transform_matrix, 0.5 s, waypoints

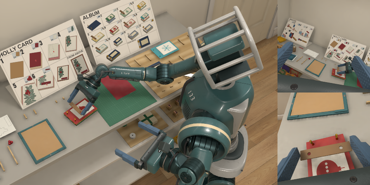R 647 -47 884, 42 67 -61, 85 -53 0, 94. L 272 359 1326, 93 -35 -7, -35 -94 1, 110. Base. Camera 100 991 2287, 15 -64 -75, -97 -24 1
right matrix: 0.323 0.846 0.423 0.647 0.512 -0.533 0.674 -0.047 0.795 -0.001 -0.606 0.884; gripper: 0.094
left matrix: 0.070 -0.350 0.934 0.272 -0.013 -0.937 -0.350 0.359 0.997 0.013 -0.070 1.326; gripper: 0.110
base: 0.000 0.000 0.000

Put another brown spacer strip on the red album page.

right matrix: 0.326 0.844 0.426 0.654 0.511 -0.537 0.671 -0.039 0.795 -0.001 -0.606 0.884; gripper: 0.084
left matrix: 0.070 -0.350 0.934 0.272 -0.013 -0.937 -0.350 0.359 0.997 0.012 -0.070 1.326
